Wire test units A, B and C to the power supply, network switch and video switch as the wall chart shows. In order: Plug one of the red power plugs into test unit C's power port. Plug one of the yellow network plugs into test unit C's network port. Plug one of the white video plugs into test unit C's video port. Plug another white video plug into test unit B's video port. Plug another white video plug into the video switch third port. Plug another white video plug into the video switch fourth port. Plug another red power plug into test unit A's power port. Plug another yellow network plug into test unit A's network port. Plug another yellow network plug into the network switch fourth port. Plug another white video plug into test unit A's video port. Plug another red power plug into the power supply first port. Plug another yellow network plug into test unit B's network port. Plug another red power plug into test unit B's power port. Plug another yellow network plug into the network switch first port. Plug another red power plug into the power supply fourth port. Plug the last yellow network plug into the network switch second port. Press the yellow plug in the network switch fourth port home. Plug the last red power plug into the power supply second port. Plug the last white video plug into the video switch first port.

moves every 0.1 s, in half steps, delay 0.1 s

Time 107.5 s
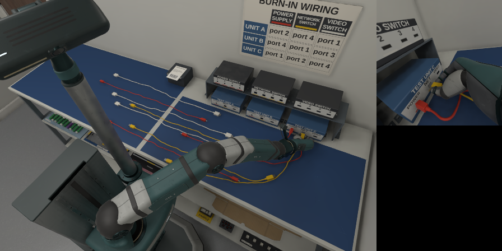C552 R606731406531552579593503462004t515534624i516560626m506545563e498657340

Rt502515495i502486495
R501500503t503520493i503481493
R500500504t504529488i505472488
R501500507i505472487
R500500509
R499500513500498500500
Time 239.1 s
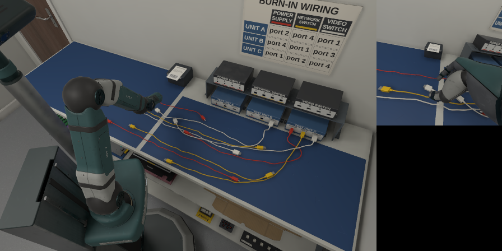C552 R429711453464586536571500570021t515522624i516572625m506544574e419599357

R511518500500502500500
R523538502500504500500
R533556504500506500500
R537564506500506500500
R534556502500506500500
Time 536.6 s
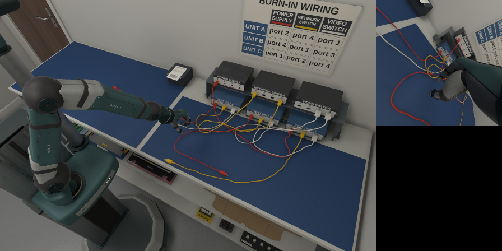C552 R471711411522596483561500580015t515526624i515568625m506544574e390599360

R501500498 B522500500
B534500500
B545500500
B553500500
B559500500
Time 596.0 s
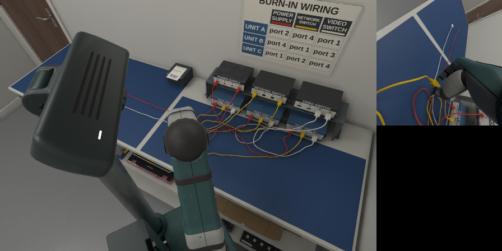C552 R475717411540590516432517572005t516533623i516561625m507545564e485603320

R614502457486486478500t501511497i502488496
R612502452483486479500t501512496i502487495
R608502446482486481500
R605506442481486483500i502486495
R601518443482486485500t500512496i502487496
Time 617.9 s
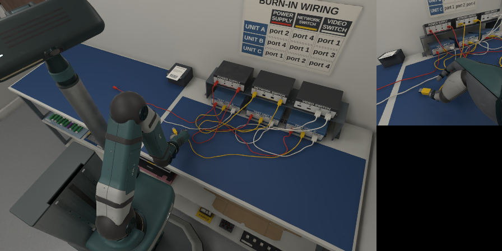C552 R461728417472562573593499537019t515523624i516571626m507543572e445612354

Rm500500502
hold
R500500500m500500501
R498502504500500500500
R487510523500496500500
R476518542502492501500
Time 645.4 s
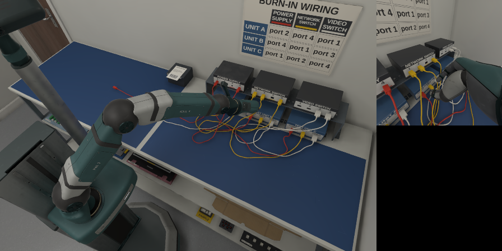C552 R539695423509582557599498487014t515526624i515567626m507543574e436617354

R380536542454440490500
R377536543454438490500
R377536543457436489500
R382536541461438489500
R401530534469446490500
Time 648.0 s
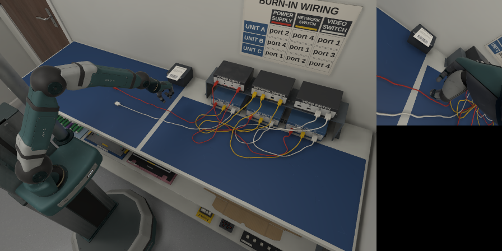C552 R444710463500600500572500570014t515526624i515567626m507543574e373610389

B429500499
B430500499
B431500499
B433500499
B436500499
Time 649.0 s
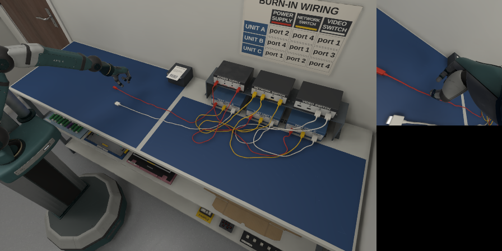C552 R381710500500600500572500569014t515526624i515567626m507543574e308610427

B467500499
B474500500
B481500500
B489500500
hold
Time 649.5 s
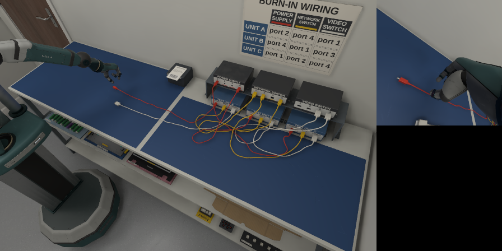C552 R369710507500600500572500569014t515526624i515567626m507543574e298610434

hold
hold
hold
hold
hold
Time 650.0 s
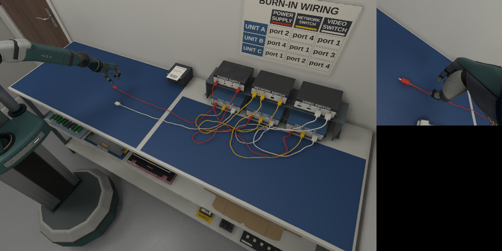C552 R369710507500600500573500569014t515526624i515567626m507543574e297610434

R497504501500498500500
R485520513497492497500
R476538524495484496500
R472544529494480493500
R473540525494482493500
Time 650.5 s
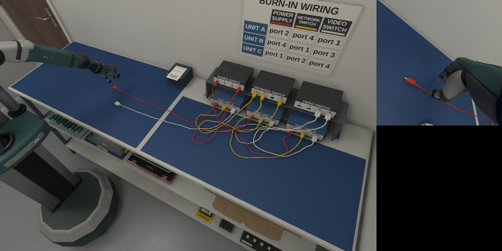C552 R365716511503600497567500575014t515526624i515567626m507543574e297611436

R483524514497490497500
R493508506
hold
R500500500500500500500
R498502504
R487522514500496500500
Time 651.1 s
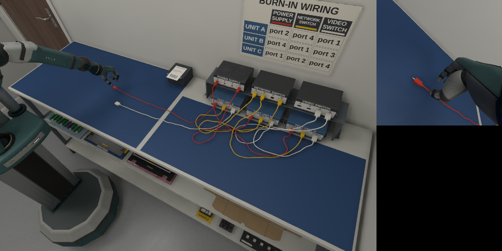C552 R363721514505600496561500579014t515526624i515567626m507543574e298614440

R478544525500494500500
R477554527500494500500
R481552522500494500500
R488542512
R494532504
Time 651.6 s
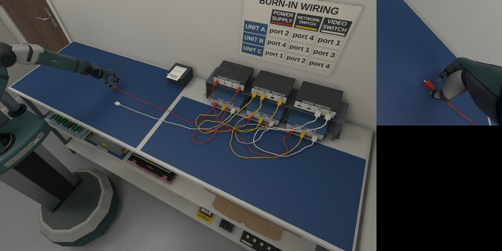C552 R358731519505600496558501582014t515526624i515567626m507543574e299619446

R497516501
hold
Ri500501500
hold
Rt500504500i500495500
hold
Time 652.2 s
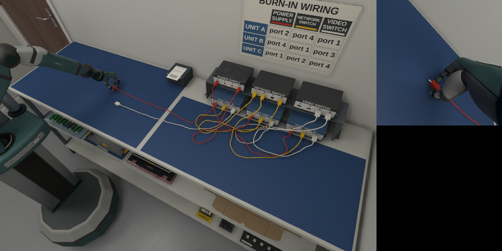C552 R358735520506600496557500582014t515526624i515567625m507543574e300622447

hold
Rt500503500i501493499
Rt500503500i501493499
Ri501493500
Rt500503500i501495500
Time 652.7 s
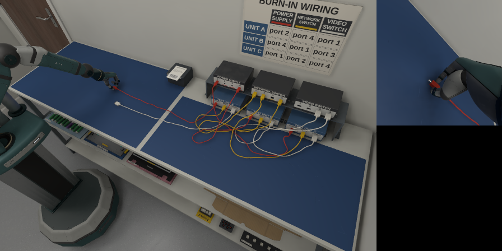C552 R358735520506600496557500582006t515532624i515561626m507543574e300622447

Rt500503501i501494500
Rt500503500i501492499
Rt500504500i501491499
Rt500502499i501493498
Rt500505499i501493498m500500499
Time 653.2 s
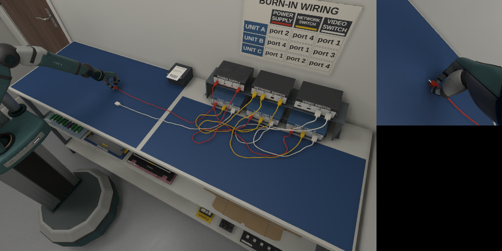C552 R358735520506600496557500582002t515534625i515559627m507543574e300621447

Rm500500497
hold
R499504497501502503500m500500497
R500504496508520510500
R503502493520538520500
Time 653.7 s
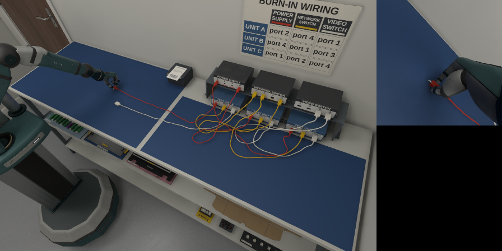C552 R358735520504600498560499580002t515534625i516558627m507543571e300621447

R504502491530554527500
R503502488539564531500
R501504487546566530500
R501506487552562526500t503504499m500500499
R502508490561558521500
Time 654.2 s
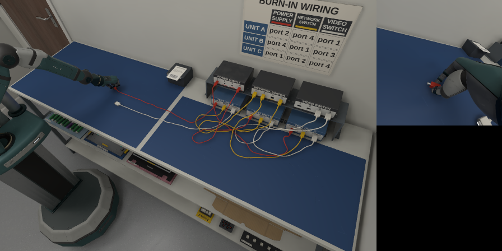C552 R358735519487593535593498538001t513534625i516558627m507543570e301620445

R502512495568552515500
R507514499575542510500
R512514503575534503500
R511510505555520501500
R507508503529508500500
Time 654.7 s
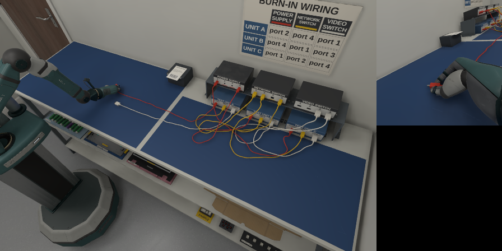C552 R360736521502552586600500498002t516534625i516557626m507543569e306629449

R504504502512504499500
R503502499504502500500
hold
hold
hold
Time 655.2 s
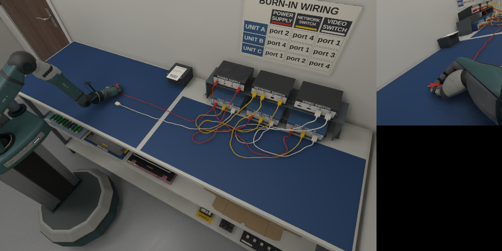C552 R361736521505544590600500495002t516533625i516557626m507543569e308634451

hold
Rt499507498i501495498
R500500500t500511497i502491497m500501498
Rt499510497i501493498m500500497
R500494500t499511496i501492497m500500497
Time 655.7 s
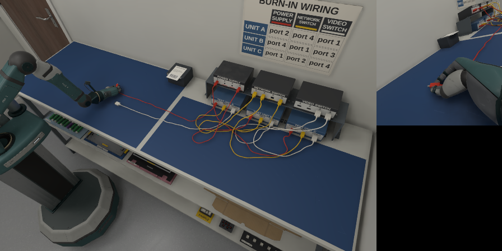C552 R361736521505544590600500495000t516535624i517555626m507544568e308634451

R500466500t500508497i501493497m500500497
R503434497i501492497
R517408488498504504500m500501498
R537398477497510512500m500501498
R567410460497518521500t501510497i502490496
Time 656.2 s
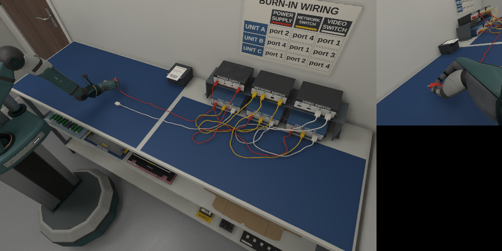C552 R364721519506545589600502492000t515535624i516557626m507544564e304624446

R590430447497526527500t501511497i502489496
R602440439496528529500t501513496i502487495
R604440435498530530500t501515495i502486495
R602442434498530530500t502516494i503484494
R600446435497528527500t502518494i503483494
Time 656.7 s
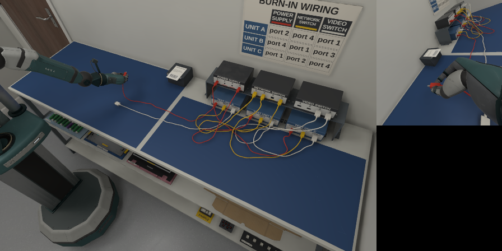C552 R389702505515549586591527468000t515535624i516557626m507545563e302611431

R584454446498524523500t502517494
R562466460499518517500i503482493
R535482476499510508500
hold
R502500495
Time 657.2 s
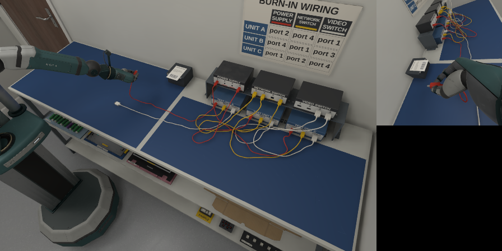C552 R405693495520553582579541454000t515536624i518557626m507545563e305610425

hold
hold
hold
Rt504517494
hold
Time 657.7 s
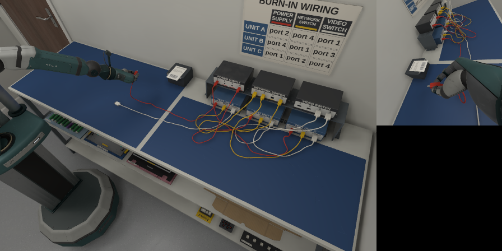C552 R405693494521553582579540454001t514535624i518557626m507545563e305610425

hold
hold
hold
hold
hold
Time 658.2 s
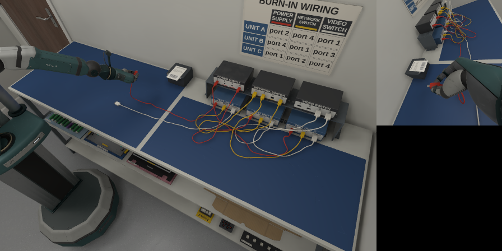C552 R405693494521553582579540454000t516536624i518556626m507545563e305610425

Rt504517494
hold
hold
B503500500
B510500500
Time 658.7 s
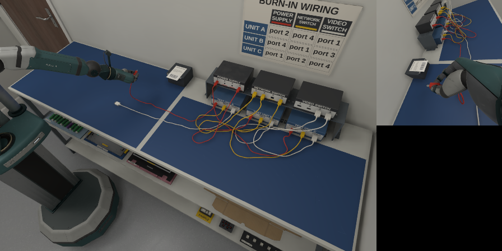C552 R405693494521553582579540454000t517537624i518556626m507545563e305610425

B520500501
B530500502
B538500502
B546500502
B553500503
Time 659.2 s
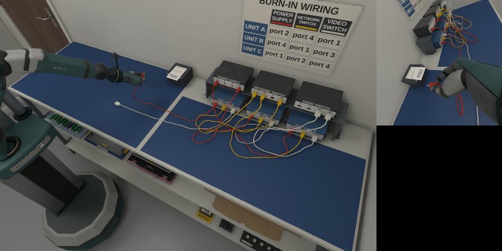C552 R418693487520553582579540454000t518537624i518556626m507545563e316610419

B558500503
B563500503
B566500504
B567500504
B568500504
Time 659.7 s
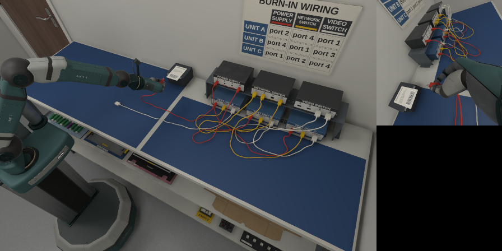C552 R446693472519553582580540455000t518537624i518556626m507545563e343610403

B567500504
B564500504
B560500503
R497498501 B556500503
B549500503
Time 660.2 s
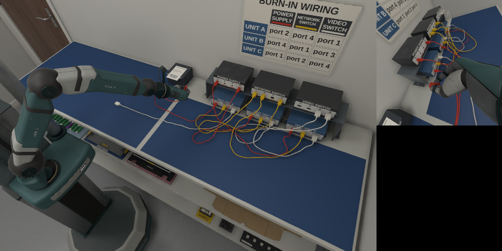C552 R475693456518553583580540456000t518537624i518556626m507545563e374610385

B542500502
B534500501
B525500501
B515500501
hold
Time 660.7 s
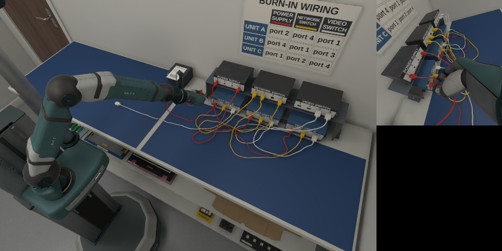C552 R492694448517553583581540457000t518537624i518556626m507545563e394610375

hold
hold
hold
hold
hold
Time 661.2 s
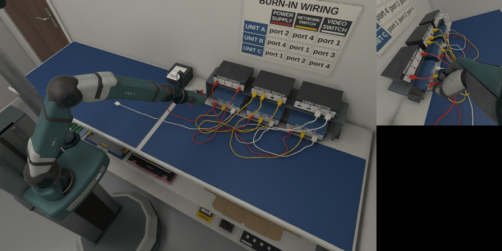C552 R492693448518553583581540457000t518537624i518556626m507545563e394610375

hold
hold
hold
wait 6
Rt500516494
R507500503
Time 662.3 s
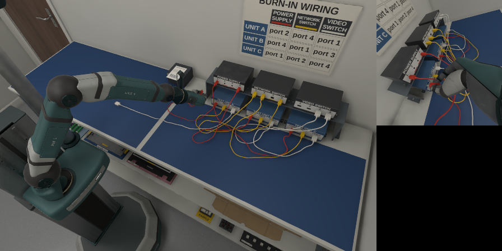C552 R492693447518553583581540457000t518537624i518556626m507545563e394610375

R530504511500502504500
R556510521499506506500
R581514530500508511500
R590516534500508511500
R578516536500506509500
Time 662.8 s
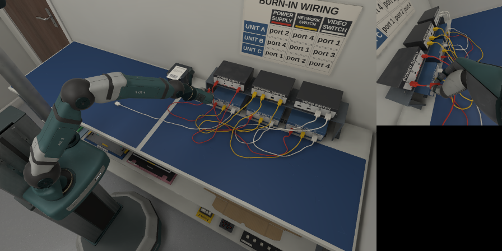C552 R503695452518554582577544454000t517537624i518556626m507545563e402619379

R560514536
R540512533
R523510526500500500500
R509506513
hold
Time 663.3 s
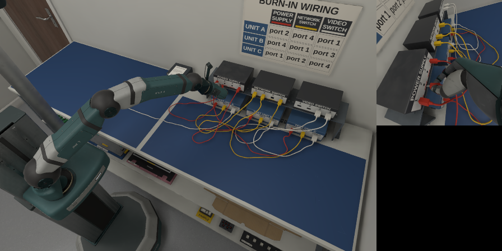C552 R518699462517556581574548452000t516537624i518556626m507545563e412638386

R498498499501500498500
hold
hold
R491494476500502500500t502511496i500488495
R482488452500504500500t501503499i500497499
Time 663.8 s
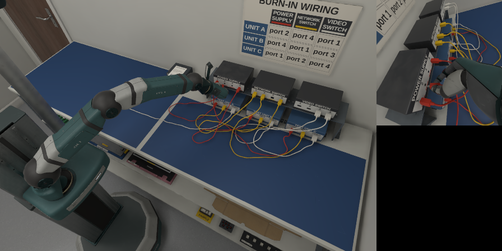C552 R518700461517555582574548452000t516537624i518556626m507545563e412636385

R478482442500506500500t500499500i500501500
R477484439500506500500t500497500i501503500
R475490429499508502500t499495500i500506500m500500501
R472492421499508502500t499489500i499512499m500499505
R471494423500508500500i498510499m500500506
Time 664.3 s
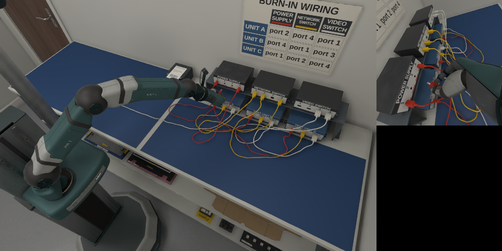C552 R511696444522555581571548448006t516532624i518561626m507545564e405620376

R476498436500506500500t499495500i498505500m500500506
R486500463m500500506
R497500488
R501500498499500502500t500501500m499499503
hold
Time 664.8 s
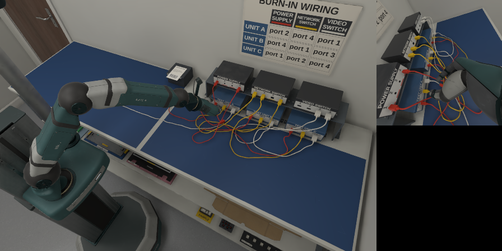C552 R507695433526555580569547445016t515525624i516568626m507544572e401615371

Rm500500501
R501504498499498497500m500500501
R504524491494492489500
R506544481489486480500
R510558474486484472500
